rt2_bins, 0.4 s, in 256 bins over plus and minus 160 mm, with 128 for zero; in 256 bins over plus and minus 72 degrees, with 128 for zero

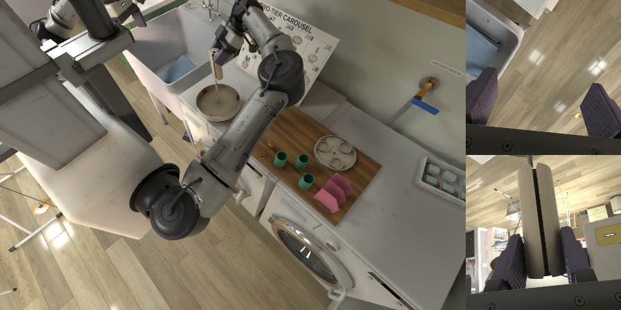R 499 88 278, -61 30 -73, -44 -90 0, 39. L 375 377 320, 7 -19 -98, -94 -34 0, 94. Base. Camera 37 -388 770, 35 31 -88, 64 -77 -2

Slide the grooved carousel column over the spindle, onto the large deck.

0 126 133 125 129 131 127 165 128 128 128 128 128 128 0 128 128 128
